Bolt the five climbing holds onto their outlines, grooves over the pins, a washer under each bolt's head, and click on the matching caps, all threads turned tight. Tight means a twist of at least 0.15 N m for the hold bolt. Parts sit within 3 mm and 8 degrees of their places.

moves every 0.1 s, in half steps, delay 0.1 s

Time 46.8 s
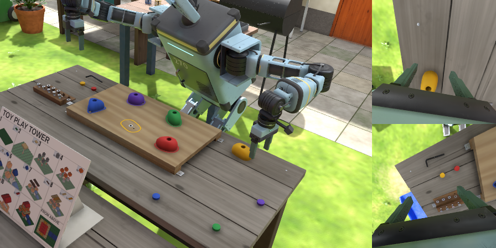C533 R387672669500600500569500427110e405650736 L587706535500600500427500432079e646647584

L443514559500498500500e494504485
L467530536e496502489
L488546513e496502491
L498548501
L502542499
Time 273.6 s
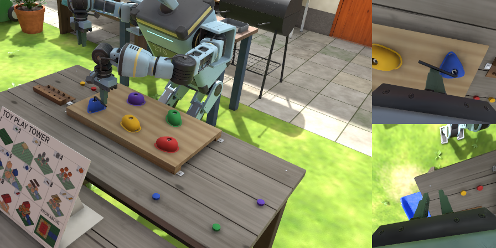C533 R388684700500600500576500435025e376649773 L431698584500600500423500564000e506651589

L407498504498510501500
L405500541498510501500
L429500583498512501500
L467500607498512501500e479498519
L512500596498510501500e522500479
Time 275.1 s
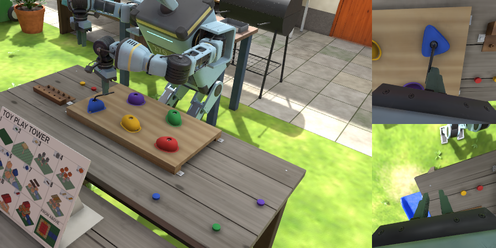C533 R388684700500600499576500435025e376649773 L433698606500600500437500578000e508653587

L483480496500500500524
L468462489
L463466471496500501500
L471486453495500504500
L480504450494500507500e496494501
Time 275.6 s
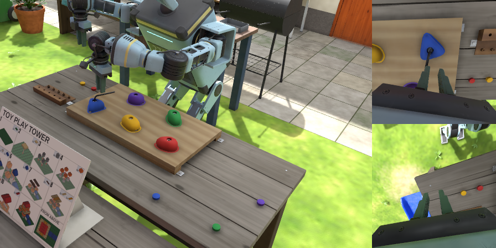C533 R388684700500600499576500435025e376649773 L428693603499600499437501578024e503650590

L486516458494498507500e504500499
L491528478e504510499
L497534493499500503500
L500524500
L500506500500500500476
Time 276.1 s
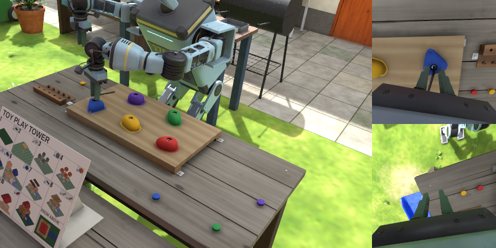C533 R388684700500600499576500435025e376649773 L424698595496600496437501577024e504652590

hold
hold
hold
L500500500500506500500
L500500500502536495500
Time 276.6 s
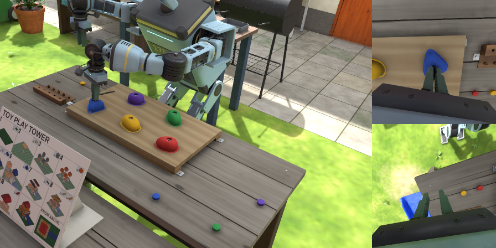C533 R388684700500600499576500435025e376649773 L424698595496600496437501578005e503652590

L499502498507568491500
L499502498505584492500
L500502500501582497500e493496503
L500502500500554500500
hold
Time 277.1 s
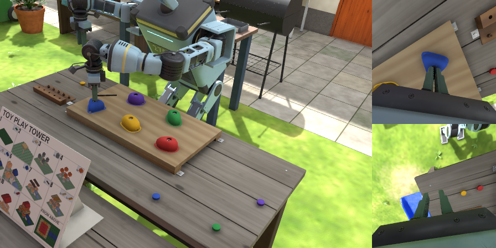C533 R388684700500600500576500435025e376649773 L424698595500600499493501600005e501651591

L500502500500504500500
hold
L500502500500498500500
L500502500500494500500
L500498500500490500500
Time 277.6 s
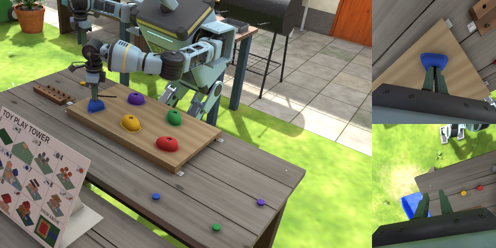C533 R388684700500600499576500435025e376649773 L424698595500600499496501600005e501651591

L500478500500492500500
L500456500500490500500
L500454500500464500500
L500468500500432500500
L500486500500410500500e496488501
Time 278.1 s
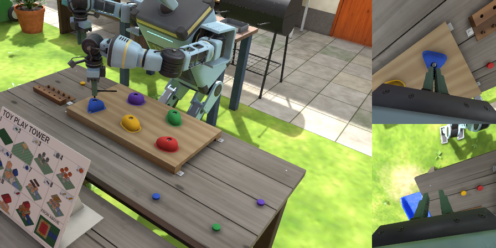C533 R388684700500600499576500435025e376649773 L424691595500600499474500597005e501648592

L500496500500400500500e498490501
L500500500502396499500
L500500500502394499500
L499500498499394498500
L497500499499394498500e499496503
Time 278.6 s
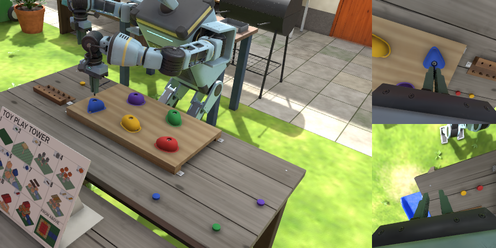C533 R388684700500600499576500435025e376649773 L424690595500600500407500537005e501647592

L498500501500394500500
L500498500500394500500
L500500500500396500500e500498500
L500500500500394500500
L500500500500394500500
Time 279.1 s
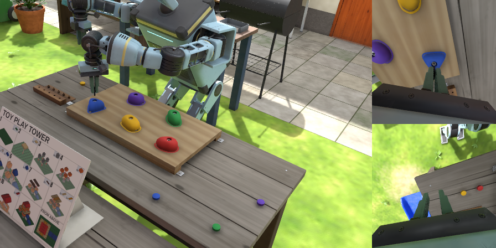C533 R388684700500600499576500435025e376649773 L424690594500600499417499444005e500647592

L500500500500394500500e500498500
L500500500500394500500
L500498500500394500500
L500500500502396499500
L500500500500396500500e498496501
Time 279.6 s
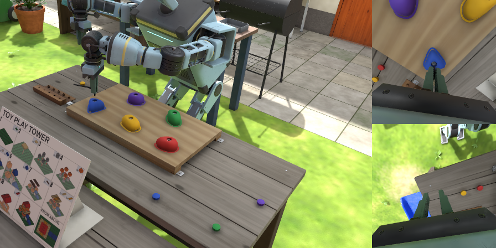C533 R388684700500600499576500435025e376649773 L424690594500600499491499400005e500647592

L498500501500394500500
L500500500501396502500
L500502500500408500500
L499500498500422500500e498494501
L498498501500446500500
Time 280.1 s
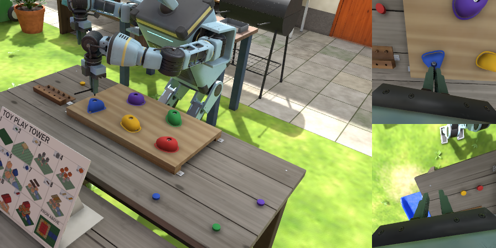C533 R388684700500600499576500435025e376649773 L424690594500600499574499433005e500647592

L500498500500466500500
L500500500500484500500
hold
L500500500
hold
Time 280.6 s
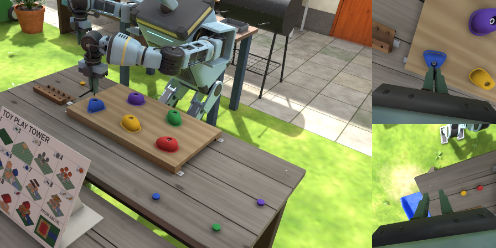C533 R388684700500600499576500435025e376649773 L424690594500600499590500457005e500646592

L502502499500500500500
L502508499
L502516499
L500528500
L500534500
L500530500
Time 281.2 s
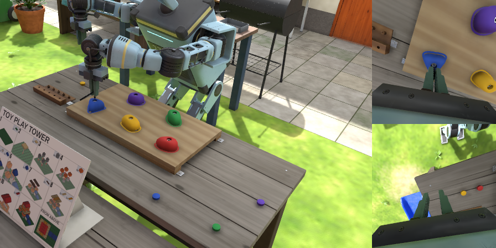C533 R388684700500600499576500435025e376649773 L424695594500600499590499457005e501650592

L500520500
L500510500
hold
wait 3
L500502500
hold
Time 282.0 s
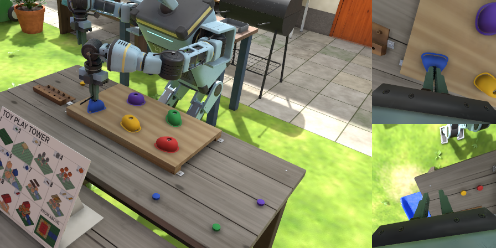C533 R388684700500600499576500435025e376649773 L424698594500600499590500457005e501651592

hold
hold
L500502500500528500500
L500502500500558500500
L500502500500570500500e500496500
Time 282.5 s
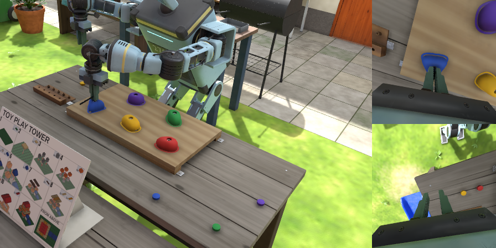C533 R388684700500600499576500435025e376649773 L424698594500600499587500450005e501651592

L500502500500566500500
L500502500500542500500
hold
hold
hold
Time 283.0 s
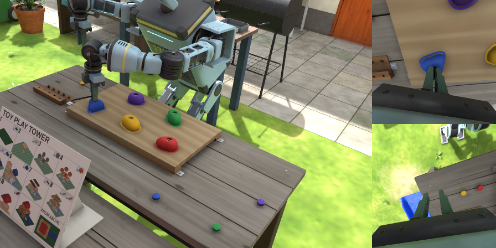C533 R388684700500600499576500435025e376649773 L424698594500600499557500418005e501651592

L500502500500528500500
L500502500500558500500
L500502500500570500500
L500502500498566501500e502498499
L500502500498542501500
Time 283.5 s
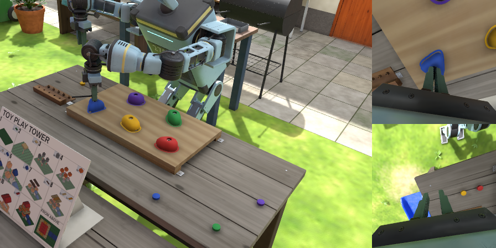C533 R388684700500600499576500435025e376649773 L424699594500600500521500402005e501651592

L500502500500516500500
hold
hold
L500502500500530500500
L500502500500558500500
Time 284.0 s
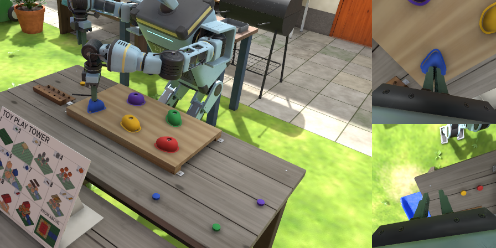C533 R388684700500600499576500435025e376649773 L424699594500600499508499400005e501651592

L501502502500570500500e502496499
L501502502500566500500
L500502500500542500500
hold
hold
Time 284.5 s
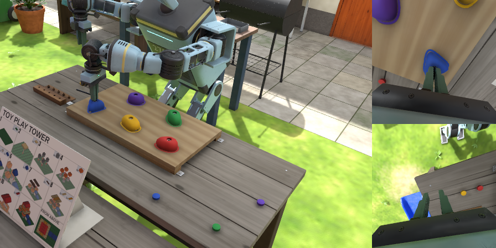C533 R388684700500600499576500435025e376649773 L424699595500600500458499409005e501651592

hold
L500502500500530500500
L500502500500558500500
L501502502500570500500
L501502502498566501500
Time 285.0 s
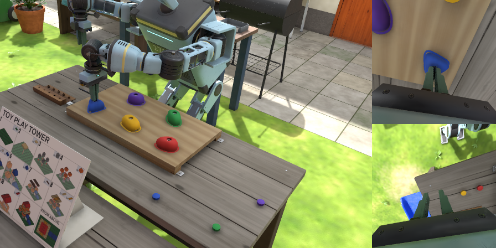C533 R388684700500600499576500435025e376649773 L424699595500600500440500420005e501651592

L500502500500542500500e502494499
hold
L500502500500502500500
hold
hold
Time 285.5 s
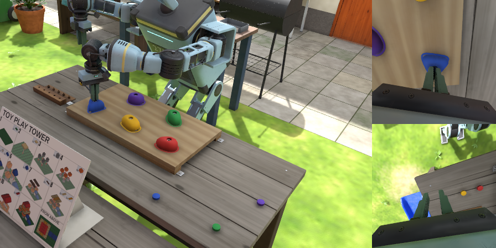C533 R388684700500600499576500435025e376649773 L424699595500600499418499443005e501650592

L500502500500528500500
L500502500500558500500
L500502500500570500500
L500502500500566500500
L500502500500542500500
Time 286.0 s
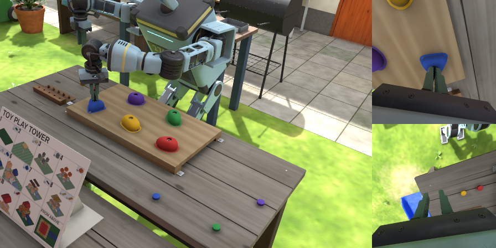C533 R388684700500600499576500435025e376649773 L424699595500600499402500479005e501651592

L500502500500516500500
hold
hold
L500502500500528500500
L500502500500558500500e502496499
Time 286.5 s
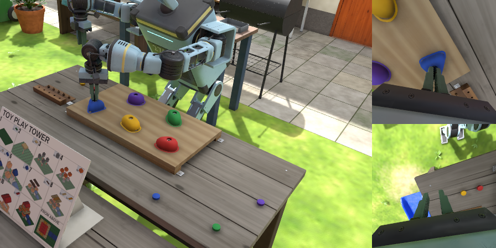C533 R388684700500600499576500435025e376649773 L424699595500600499400500492005e501651592

L500502500500570500500
L500502500500566500500
L500502500500542500500
hold
hold
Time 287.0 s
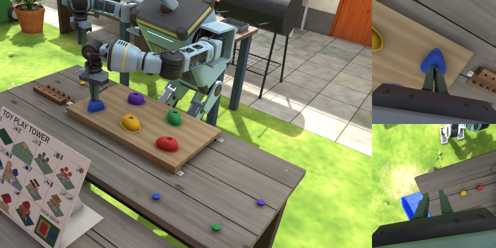C533 R388684700500600499576500435025e376649773 L424699595500600499409501542005e501651592

hold
L500502500502528499500
L500502500502558499500
L500502500501570502500e501496497
L500502500501566502500
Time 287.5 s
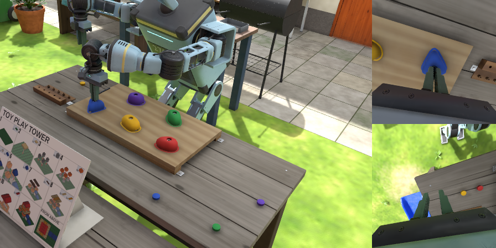C533 R388684700500600499576500435025e376649773 L424699595501600499424501565005e501651592

L500502500500542500500
L500502500500516500500
hold
hold
L500502500500528500500
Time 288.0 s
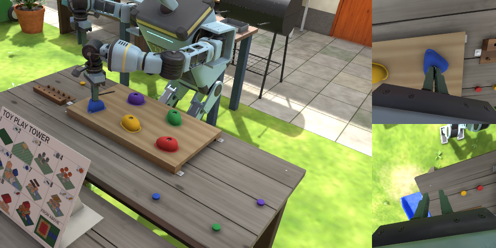C533 R388684700500600499576500435025e376649773 L424699595500600499443500582005e501651591

L500502500500558500500
L500502500500570500500
L500502500500566500500e498496501
L500502500500542500500
hold
